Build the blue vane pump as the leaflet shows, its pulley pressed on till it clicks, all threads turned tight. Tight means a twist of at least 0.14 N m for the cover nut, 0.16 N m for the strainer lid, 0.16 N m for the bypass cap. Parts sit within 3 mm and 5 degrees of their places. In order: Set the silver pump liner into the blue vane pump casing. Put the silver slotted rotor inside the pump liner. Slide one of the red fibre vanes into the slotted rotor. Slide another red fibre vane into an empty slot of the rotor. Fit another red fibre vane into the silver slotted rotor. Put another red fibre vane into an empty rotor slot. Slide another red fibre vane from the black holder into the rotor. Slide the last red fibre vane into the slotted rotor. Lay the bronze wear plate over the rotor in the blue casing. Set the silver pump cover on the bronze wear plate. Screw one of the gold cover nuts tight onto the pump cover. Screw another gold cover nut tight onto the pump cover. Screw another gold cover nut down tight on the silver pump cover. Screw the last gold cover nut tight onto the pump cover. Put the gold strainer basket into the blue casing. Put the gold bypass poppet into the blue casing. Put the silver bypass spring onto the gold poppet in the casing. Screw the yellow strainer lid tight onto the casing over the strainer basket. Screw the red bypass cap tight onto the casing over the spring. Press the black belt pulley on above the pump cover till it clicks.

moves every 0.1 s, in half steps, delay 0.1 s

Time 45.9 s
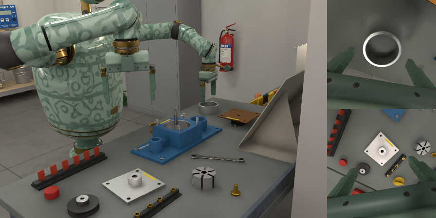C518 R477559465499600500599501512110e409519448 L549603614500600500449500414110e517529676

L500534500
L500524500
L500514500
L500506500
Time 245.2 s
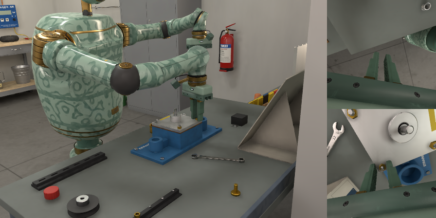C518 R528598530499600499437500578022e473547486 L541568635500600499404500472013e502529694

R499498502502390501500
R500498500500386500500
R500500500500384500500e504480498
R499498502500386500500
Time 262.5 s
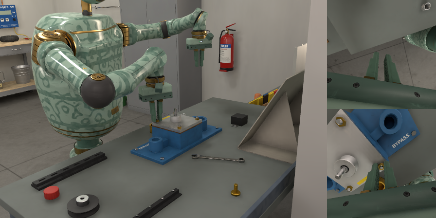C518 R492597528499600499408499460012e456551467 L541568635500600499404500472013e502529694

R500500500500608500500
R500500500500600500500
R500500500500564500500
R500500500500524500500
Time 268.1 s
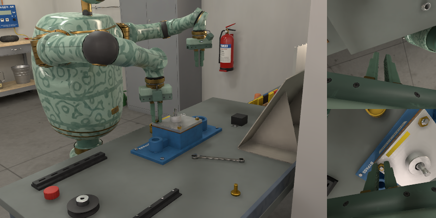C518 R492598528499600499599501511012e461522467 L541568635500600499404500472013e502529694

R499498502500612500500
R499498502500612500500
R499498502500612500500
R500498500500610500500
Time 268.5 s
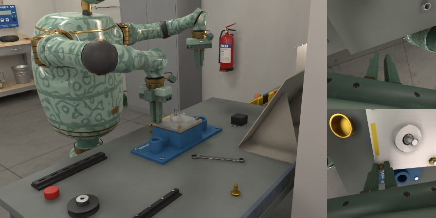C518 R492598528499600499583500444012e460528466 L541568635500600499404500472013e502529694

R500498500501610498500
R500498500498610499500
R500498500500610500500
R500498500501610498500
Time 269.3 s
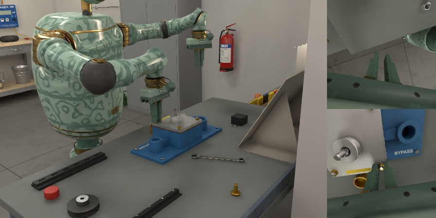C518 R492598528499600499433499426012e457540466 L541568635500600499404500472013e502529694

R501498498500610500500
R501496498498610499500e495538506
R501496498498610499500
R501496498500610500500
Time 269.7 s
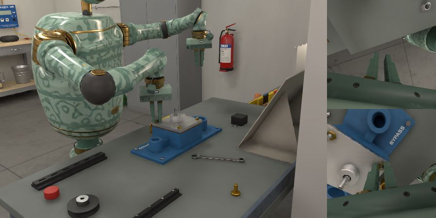C518 R492598528499600499400499497012e456548466 L541568635500600499404500472013e502529694

R500496497500604500500
R500496497500566500500
hold
R500496497500504500500
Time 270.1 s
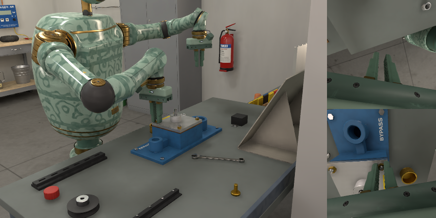C518 R492598528499600499416500554012e455554468 L541568635500600499404500472013e502529694

hold
hold
R500496497498498499510
hold
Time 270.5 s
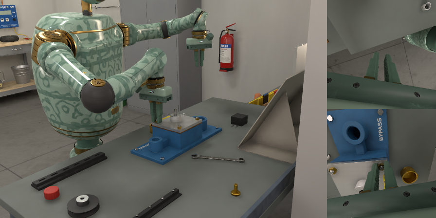C518 R492598528499600499416500555012e455555468 L541568635500600499404500472013e502529694

R498498499
hold
R499500502500492500500
R499498502500454500500
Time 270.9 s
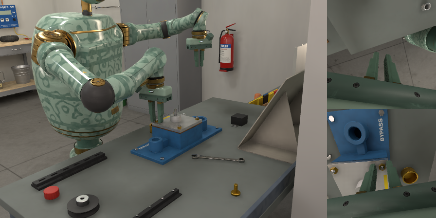C518 R492598528500600499416500554022e455554468 L541568635500600499404500472013e502529694

R499498502500414500500
R500500500500394500500
R498500499500390500500
R498498499500390500500
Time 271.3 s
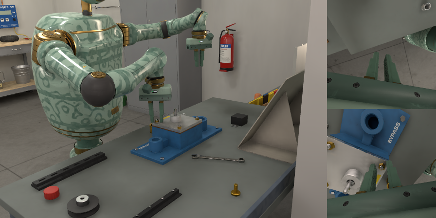C518 R492598528500600499400500495022e456549467 L541568635500600499404500472013e502529694

R499498502500390500500
R499498502500390500500
R500498500499390502500
R500498500499390502500
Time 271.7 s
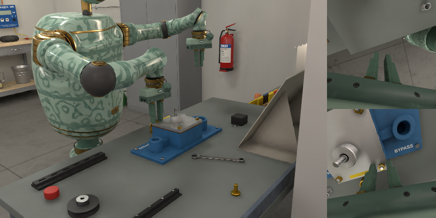C518 R492598528500600499427499432022e457542466 L541568635500600499404500472013e502529694

R499500502500390500500
R497500500502392501500
R498498499500392500500
R500498500500390500500
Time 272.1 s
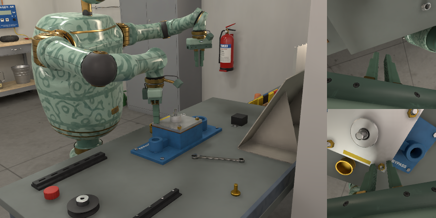C518 R492598528499600499498499400022e459535466 L541568635500600499404500472013e502529694

R499498502500390500500
R500498500500390500500
R500498500500390500500
R500500500500390500500
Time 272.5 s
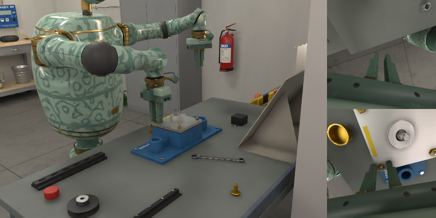C518 R492598528500600499578499437022e460529466 L541568635500600499404500472013e502529694

R499500502500390500500
R497500500499390502500
R498498499499390502500
R500498500502390501500
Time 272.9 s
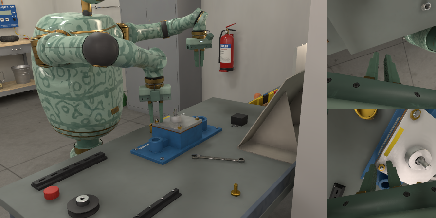C518 R492598528500600498600500502022e461523467 L541568635500600499404500472013e502529694

R500498500502390501500
R500500500500390500500
R499500502500390500500
R499498502500390500500
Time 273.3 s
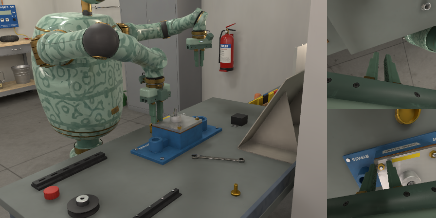C518 R492598528500600499559501580022e461518469 L541568635500600499404500472013e502529694

R498498499500398500500
R498500499499434502500
hold
R500498500500496500500
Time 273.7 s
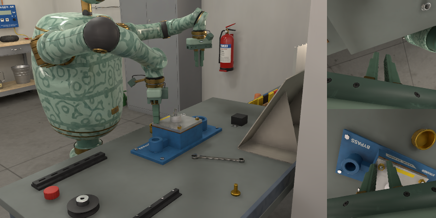C518 R492598528500600499506501600022e462514470 L541568635500600499404500472013e502529694

R500498500500500500478
hold
R497500500
hold
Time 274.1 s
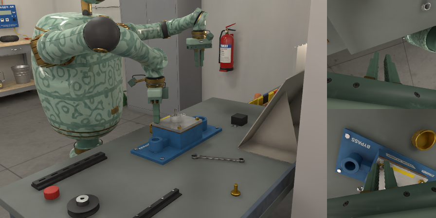C518 R492598528499600499504501600012e462514470 L541568635500600499404500472013e502529694

R497500500500508500500
R497500500500544500500
R497500500500586500500
R499500502500606500500
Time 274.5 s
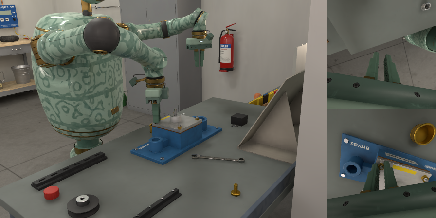C518 R492598528499600499525501597012e462514470 L541568635500600499404500472013e502529694

R499500502500610500500
R499500502501612498500
R499500502501612498500
R499500502500610500500
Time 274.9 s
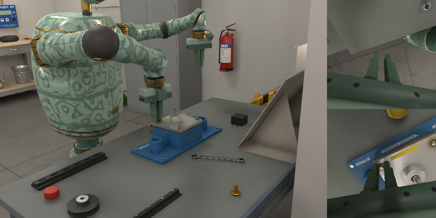C518 R492598528499600499582501557012e461519468 L541568635500600499404500472013e502529694

R499500502500610500500
R499498502500612500500
R499498502501612498500
R499498502501612498500
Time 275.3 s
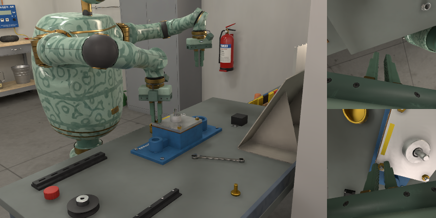C518 R492598528499600499596501471012e460524467 L541568635500600499404500472013e502529694

R499498502500610500500
R502498501500610500500
R502498501500610500500
R502498501498612499500
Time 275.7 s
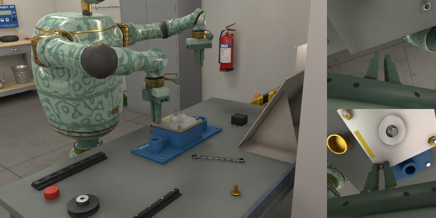C518 R492598528499600499545500411012e459530466 L541568635500600499404500472013e502529694

R500498500498610499500e494536498
R500498500500610497500
R500498500501610498500
R500498500501610498500
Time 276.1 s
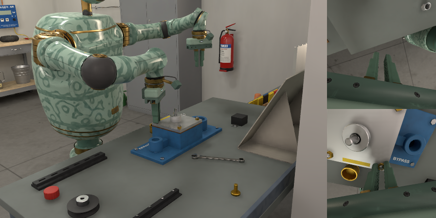C518 R492598528499600499467499406012e458537466 L541568635500600499404500472013e502529694

R501498498500610500500
R501498498500610500500
R501498498500612500500
R501498498500610500500
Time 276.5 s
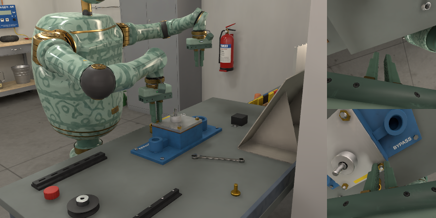C518 R492598528499600499409499459012e457544466 L541568635500600499404500472013e502529694

R501498498500610500500
R500498497498610499500
R500498497498604499500
R500498497500566500500
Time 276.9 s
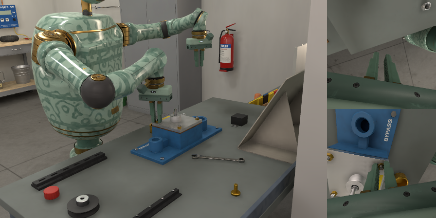C518 R492598528499600499407500536012e456551467 L541568635500600499404500472013e502529694

hold
hold
hold
R500498497498500499510
hold
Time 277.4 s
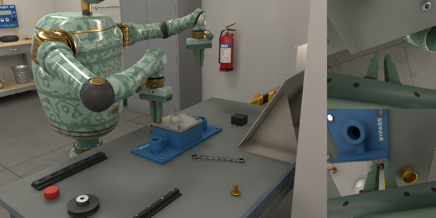C518 R492598528499600499416500554012e455554468 L541568635500600499404500472013e502529694

R498498499500498500500
hold
R499498502500474500500
R499500502500430500500
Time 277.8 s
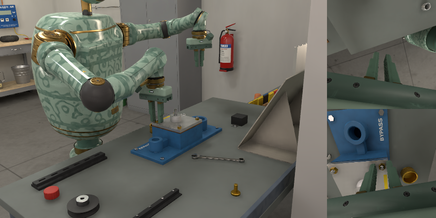C518 R492598528499600499416500554022e455554468 L541568635500600499404500472013e502529694

R500500500500398500500
R498498499500388500500
R497498500500386500500
R499498502500384500500
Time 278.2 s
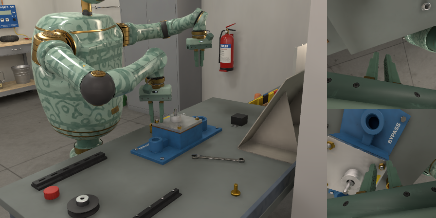C518 R492598528499600499400499504022e456548466 L541568635500600499404500472013e502529694

R500500500500384500500
R500500500500386500500
R497498500500386500500
R499498502500386500500
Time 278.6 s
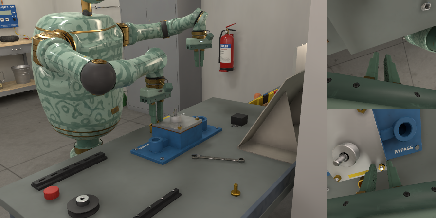C518 R492598528499600499438499421022e458540466 L541568635500600499404500472013e502529694

R499498502500386500500
R500498500500386500500
R498498499500384500500
R498500499500386500500
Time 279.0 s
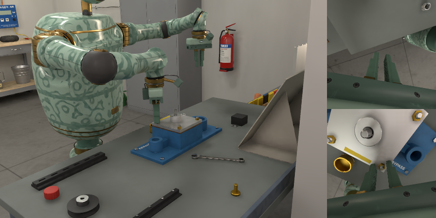C518 R492598528499600499517499402022e459533466 L541568635500600499404500472013e502529694

R499500502500386500500
R500498500500386500500
R500498500500386500500
R500498500499386502500
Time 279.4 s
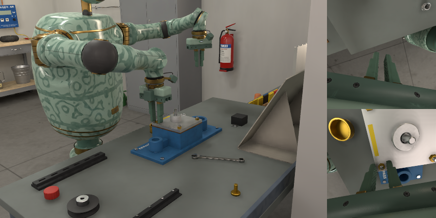C518 R492598528500600499585500447022e460527466 L541568635500600499404500472013e502529694

R499500502499386502500
R499500502500386500500
R498498499502410501500
R498498499500456500500
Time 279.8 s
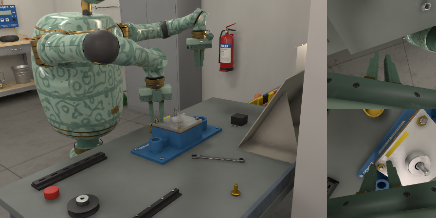C518 R492598528500600499596501527022e461521468 L541568635500600499404500472013e502529694

R500500500500488500500
hold
R499498502500500500478
R497498500
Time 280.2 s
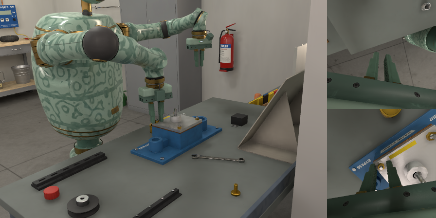C518 R492598528500600499589501546022e461520468 L541568635500600499404500472013e502529694

hold
hold
R500500500500526500500
R500500500500570500500
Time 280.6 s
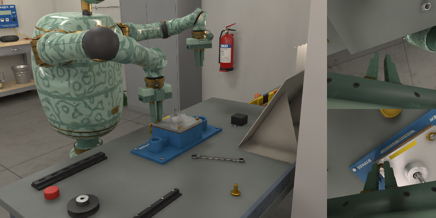C518 R492598528500600499589501546012e461519468 L541568635500600499404500472013e502529694

R500500500500600500500
R500498500500610500500
R500498500501612498500
R500498500501612498500
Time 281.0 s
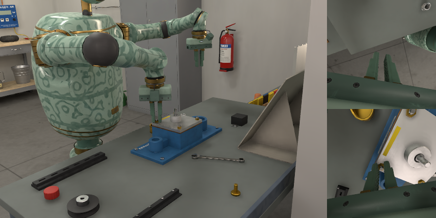C518 R492598528499600499599501485012e460524467 L541568635500600499404500472013e502529694

R500498500500612500500
R500498500500614500500
R500498500500612500500
R500498500500612497500
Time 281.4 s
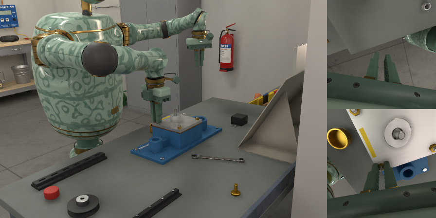C518 R492598528499600499556500417012e459530466 L541568635500600499404500472013e502529694

R500498500500612497500
R500498500500612500500
R500498500500614500500
R500498500500612500500
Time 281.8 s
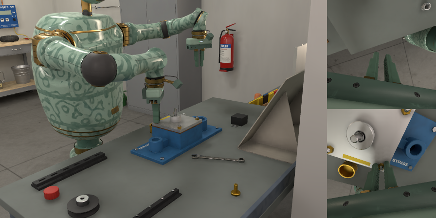C518 R492598528499600499478499403012e458536466 L541568635500600499404500472013e502529694

R500498500501612498500
R500498500501612498500e493540502
R500498500500612500500
R500498500500612500500
